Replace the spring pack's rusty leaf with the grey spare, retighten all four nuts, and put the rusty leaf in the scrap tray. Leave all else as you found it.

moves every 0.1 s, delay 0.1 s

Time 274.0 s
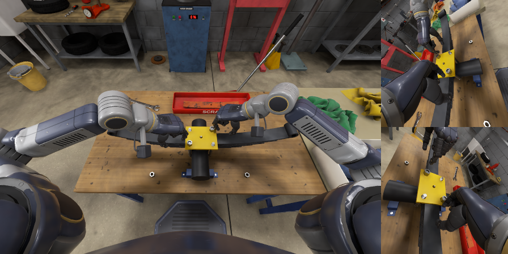C556 R533617331500600500410500543022t515515624i518558621m507543574r490540566l478539560e617586276 L487611315500600500409500458032t515486624i515421625m506456574r490460566l478461559e389577289 E500556

R497499504i498517504
R489498514i497521504
R486493517
R491487510i498513502
R501485498i499507501
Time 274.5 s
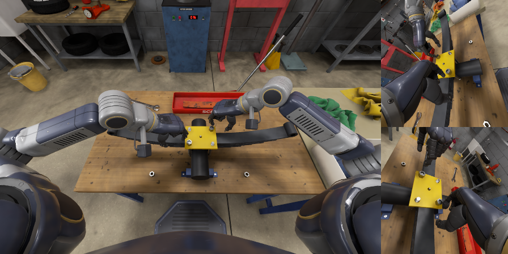C556 R530614336500600499410500543031t515515624i515578625m507543574r490540566l478539560e615584283 L487611315500600500409500458032t515486624i515421625m506456574r490460566l478461559e389577289 E500556

R514488485i500502500e510495485
R520493480e513498476
R514498487i500499500
R504500496
hold
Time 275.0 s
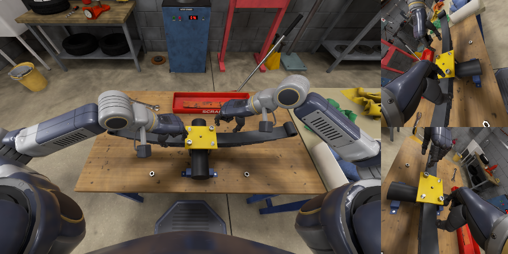C556 R536611331500600500410500543032t515514624i515580626m507543574r490540566l478539560e618583277 L487611315500600500409500458032t515486624i515421625m506456574r490460566l478461559e389577290 E500556

hold
R500499498
hold
R503501494500498500500t500505500i500495500 L497503496500502500500t500495500i500505500
R510505482500494500500 L488511492500506500500e490504481
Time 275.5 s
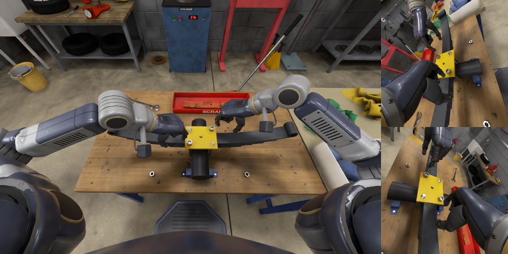C556 R536611330500600500409500542031t515515624i515579626m507543574r490540566l478539560e619583276 L487612315500600500409500460031t515485624i515422625m506456574r490460566l478461559e388577288 E500556

R517509470500491500500i500494500 L480517487500510500500t500495500i500505500
R521512463501489500500t500504500i500494500 L475521484500512500500t500496500i500505500
R522516461500488500500t500504500e504511454 L474523483500513500500t500496500i500505500
R523519463499487500500t500504500 L475525483500513500500t500496500
R524524468500488500500i501495499 L475526485500512500500i500503500
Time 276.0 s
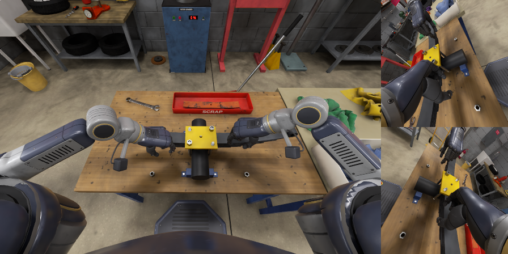C556 R548619311500600500402500522020t515522624i515571626m507543574r490540566l478539560e621589252 L474624307500600500402500481020t515478624i515429625m506456574r490460566l478461559e381583268 E500556

R525529474500489500500t500501500i500499500 L475528487500510500500t500499500i500501500
R524533478499490499500t500501500 L477529488500509501500t500498499i500504499
R523537483500492499500e493505472 L479531490500507501500t500499500i501500500e499502476
R520539487500494500500e492504477 L483531492500505500500i500499500e500502481
R514537491 L487529493500504500500i500499500
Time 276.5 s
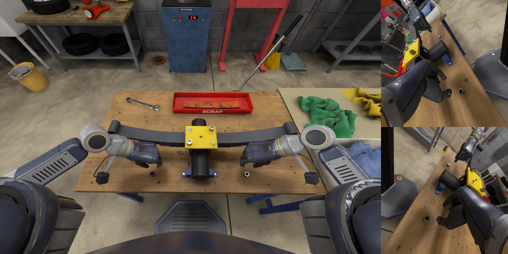C556 R560636301500600500400500506018t515523624i515570626m507543574r490540566l478539560e617593235 L463639302500600500400500494017t515476624i515431625m506456574r490460566l478461559e380585253 E500556

R508529494500499499500 L492523494
R504515497500499499500 L496512497
R501504499 L499504499
R500500499
hold
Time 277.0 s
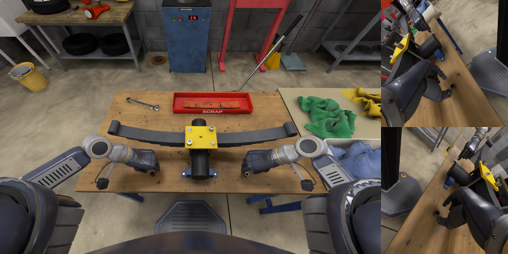C556 R563647299500600500400500504018t515523624i515570626m507543574r490540566l478539560e614596230 L460647300500600500400500497017t515476624i515431625m506456574r490460566l478461559e380587248 E500556

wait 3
R500500500
hold
hold
R500499499
hold
R500500499
R500506499500503500500e502496497 L499506498500502500500
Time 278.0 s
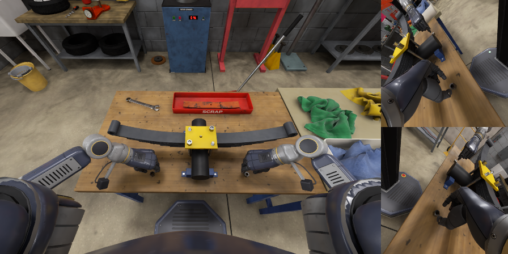C556 R563647299500600500400500504018t515523624i515570626m507543574r490540566l478539560e615596230 L460647300500600500400500497017t515476624i515431625m506456574r490460566l478461559e380587248 E500556

R500514498500505500500e504492495 L498514498500503500500
R500516498501504500500e504492496 L498516498500503500500
R500513499501502500500e503494499 L499513499
R500510499500501500500e503495502 L500510499
R500508499e504495503 L500508499
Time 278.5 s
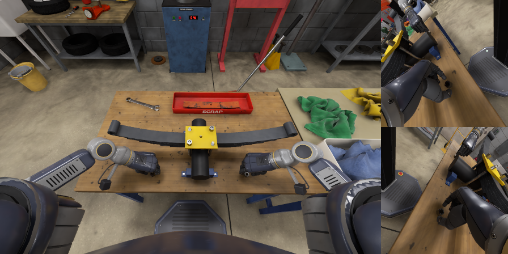C556 R563654299500600500400500510018t515523624i515570626m507543574r490540566l478539560e616593230 L460654300500600500400500501017t515476624i515431625m506456574r490460566l478461559e382589249 E500556

R500505499e503497502 L500505499
hold
hold
Rt500503500i500496500 Lt500497500i500501500
Rt500505500i500494500 Lt500495500i500503500
Ri500493500 Lt500495500
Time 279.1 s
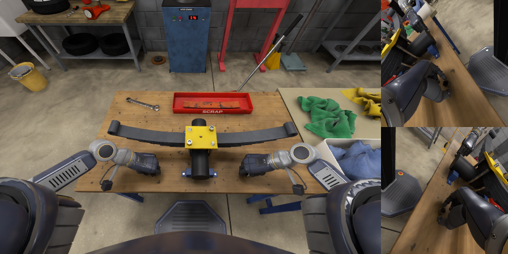C556 R563655299500600500400500510016t515525624i515568626m507543574r490540566l478539560e617592230 L460656300500600500400500501016t515475624i515431625m506456574r490460566l478461559e382590249 E500556

Rt499505500i500493500 Lt500495500i500503500
Rt500505500i501493500 Lt500496500i500504500
Ri501493500 Lt500496500
Rt500501499i500497499 Lt500496500i500504500
Rt500506498i501493497m500500499r500500499l500500499 Lt500496500i500504500
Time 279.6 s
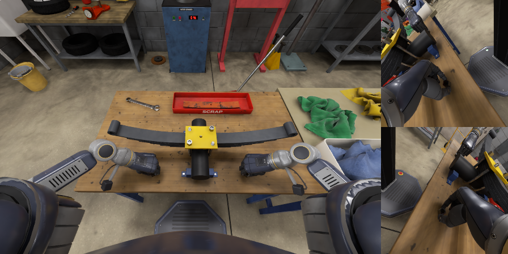C556 R563655299500600500400500510007t515530625i516560627m507543574r490540566l478539560e617592230 L460656300500600500400500501007t515468624i515436625m506456574r490460566l478461559e382590249 E500556

Rt501511497i502490496m500500497r500500497l501500497 Lt500499500i500501500
Rt501513496i502489496 Lt500495498i500504498m500500499r500500499l501500499
Rm500500497r500500497 Lt500491497i501508497m500500497r500500497l501500497
Rt501512497m500500497r500500497l501500498 Lt501489496i502510497
R500499499m500500497l501500498 Lm500500497r500500497
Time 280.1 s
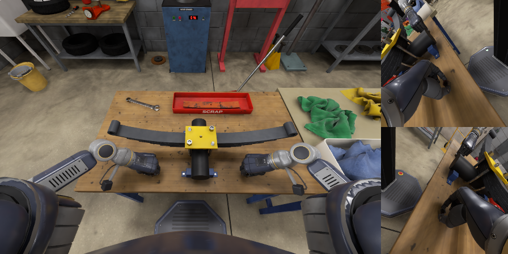C556 R563655299500600500400500510006t515531624i516559625m507543571r490540563l479539557e617592230 L460656300500600500400500501005t515466624i515437625m507456572r490460564l479461558e382590249 E500556

R500495499m500500497r500500497l500500498e503495501 L501495499m500500497r500500497l501500497
R499488499m500500497r500500497l500500498e507489503 L501488499i501510497m500500497
R496479500e511482507 L503479500500499500500m500500497r500500497
R492471502m500500497r500501497l500501498e511482509 L507471500500498500500m500500497r500499497l500500498
R486463503e509485513 L513465502500497500500
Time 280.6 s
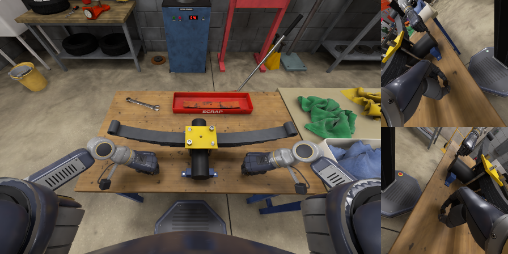C556 R562648299500600500400500510006t515531624i516559625m507544567r490540559l479539554e621585233 L461649300500600500400500500004t515466624i516437625m507456568r490460560l479461554e380587250 E500556

R480458505m500500497l500501498e509488519 L519460504500496500500m500500497r500499498l500499498
R475457508500501500500e509490525 L524458508500494500500
R472459509500504500500t502512497m500501498r499501499l500501499e507490530 L527459513500492500500m500500497r500499498
R471464511500506500500e504496533 L528463520501491500500
R471468513500508501500e501499536 L528467525501490500500m500499498r499499499l500499499
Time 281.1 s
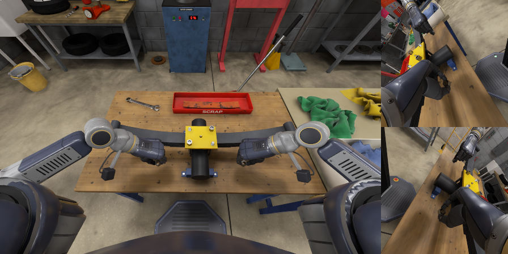C556 R549626304500600500401500514006t515531624i516559625m507544563r490541557l478541551e625580248 L473627305500600500401500489004t515466624i516437625m507456564r490459557l479460552e382583269 E500556

R472473515500509501500r500502499 L529471530500489500500
R472477516500510500500 L530474533500489499500
R471481516500511500500 L531479534500489499500r500498499l500499499
R470484516500511500500 L532484535500489500500e525485544
R472490514501510501500 L530490532501491500500e526487537
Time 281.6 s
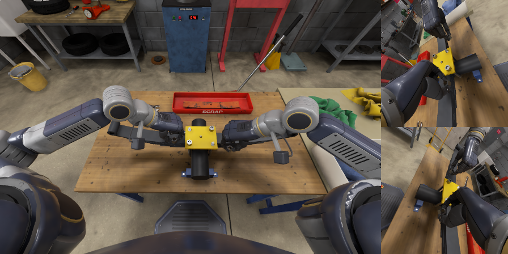C556 R533613313500600499405501531006t516531624i516559625m507545563r490543556l478541551e623575271 L490613323500600499405499469004t515466624i516437625m507455563r490458556l478459551e394576296 E500556

R475495512501509501500 L527495527501492499500e525493528
R482501507500507500500 L519502517501494499500
R489506503 L510507509501497500500
R495506501 L503507503
R499503500501501501500 L501503500500499500500
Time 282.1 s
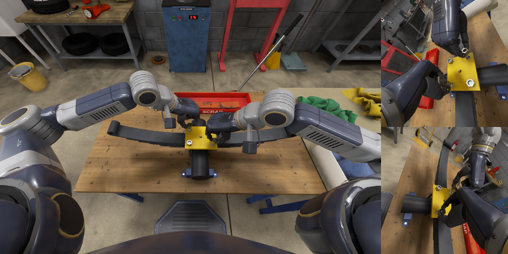C556 R523613318500600500409500542006t516531624i516559625m507545563r490543556l478541551e619574282 L500613334500600500409500459004t515466624i516437625m507455563r490457556l478458550e402575305 E500556

hold
R500499499500500500500
hold
hold
R499500498502500498500 L499500499
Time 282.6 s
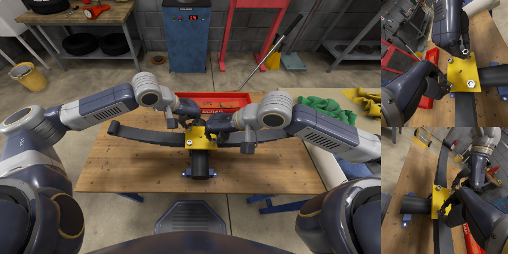C556 R523613318500600500410500543006t516531624i516559625m507545563r490543556l478541551e619575282 L501614334500600500409499458004t515466624i516437625m507455563r490457556l478458550e402575305 E500556

R499500497505500497500 L500501499
R498499497507500496500 L500503499
R498499497507500495500 L499503500
R499500498506500495500 L499503500
R499501498505500496500 L499503500
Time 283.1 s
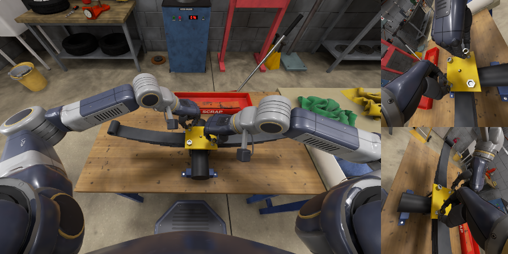C556 R522613318507599510410502543006t516531624i516559625m507545563r490543556l478541551e618572285 L500615335500600500409500458004t515466624i516437625m507455563r490457556l478458550e402576305 E500556

R499502498503500498500 L500503499
R499503498e499497502 L500503499
R500503499e500498500 L500504499
R500503500 L499506499t501492498i501511497
R500504500 L499506499
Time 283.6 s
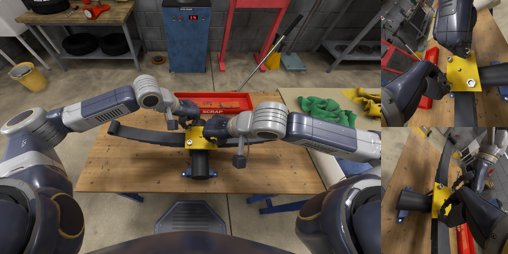C556 R522615318509599514410503543006t516531624i516559625m507545563r490543556l478541551e618572286 L501616335500600500409500458004t515465623i515437625m507455563r490457556l478458550e402577304 E500556

R500504499 L500506498
L500503499
hold
hold
R500499499499500500500 L500501499503500500500
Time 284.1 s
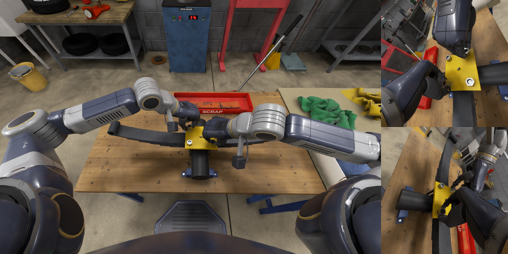C556 R522616318509599514410503543006t516531624i516560626m507545563r490543556l478541551e618573285 L500618335500600500409500458005t516467624i515438625m507455562r490457556l478458550e402578304 E500556

R500499500498500501500 L500501498506500501500
R501499500497500502500 L500501497510500503500t501489497i501508498
R501499500495500503500 L501500496513500505500e501493504
R501499500495500503500 L501500496514500505500
R500499501495500503500 L501499497514500505500
